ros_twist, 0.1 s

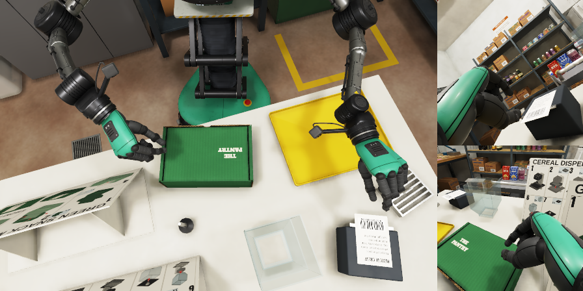R 616 -84 1034, -5 63 -78, 96 24 13, 0, tips 15 36 125, 16 57 126, 6 43 75, -10 40 66, -21 39 60. L 722 424 995, 77 24 -59, -56 -16 -81, 16, tips 15 -25 125, 15 -69 125, 7 -43 74, -10 -40 66, -21 -39 60. Base. Camera 820 112 1635, -33 -9 -94, -5 100 -8

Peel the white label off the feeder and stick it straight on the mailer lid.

right_twist: {linear: {x: 0.000, y: 0.000, z: 0.000}, angular: {x: 0.00, y: 0.00, z: 0.00}}
right_gripper: {position: 0.000}
right_thumb: {thumb_x: 0.000, thumb_y: 0.000, thumb_z: 0.000}
right_index: {index_x: 0.000, index_y: 0.000, index_z: 0.000}
right_middle: {middle_x: 0.000, middle_y: 0.000, middle_z: 0.000}
right_ring: {ring_x: 0.000, ring_y: 0.000, ring_z: 0.000}
right_little: {little_x: 0.000, little_y: 0.000, little_z: 0.000}
left_twist: {linear: {x: -0.023, y: -0.005, z: -0.048}, angular: {x: 0.00, y: 0.00, z: 0.00}}
left_gripper: {position: 0.016}
left_thumb: {thumb_x: 0.000, thumb_y: 0.000, thumb_z: 0.000}
left_index: {index_x: 0.000, index_y: 0.000, index_z: 0.000}
left_middle: {middle_x: 0.000, middle_y: 0.000, middle_z: 0.000}
left_ring: {ring_x: 0.000, ring_y: 0.000, ring_z: 0.000}
left_little: {little_x: 0.000, little_y: 0.000, little_z: 0.000}
cmd_vel: {linear: {x: 0.000, y: 0.000}, angular: {z: 0.00}}
